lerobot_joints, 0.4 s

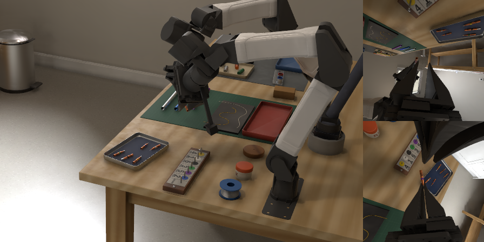R joints 46 43 53 55 69 93, 375 170 138, 5 57 -82, 66 60 45, 4. L joints -1 -20 124 39 54 -41, 353 230 148, 50 -58 -64, 78 63 3, 24. Camera -92 1586 811, 28 -85 -44, -94 -34 5
{"right_j1.pos": 45.7, "right_j2.pos": 43.4, "right_j3.pos": 52.9, "right_j4.pos": 55.5, "right_j5.pos": 68.7, "right_j6.pos": 93.3, "right_grip.pos": 5, "left_j1.pos": -1.4, "left_j2.pos": -20.4, "left_j3.pos": 124.2, "left_j4.pos": 39.2, "left_j5.pos": 53.8, "left_j6.pos": -40.8, "left_grip.pos": 31}

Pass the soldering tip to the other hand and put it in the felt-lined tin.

{"right_j1.pos": 45.7, "right_j2.pos": 43.4, "right_j3.pos": 52.8, "right_j4.pos": 55.5, "right_j5.pos": 68.7, "right_j6.pos": 93.3, "right_grip.pos": 0, "left_j1.pos": -3.0, "left_j2.pos": -7.7, "left_j3.pos": 114.7, "left_j4.pos": 47.9, "left_j5.pos": 44.6, "left_j6.pos": -42.5, "left_grip.pos": 31}
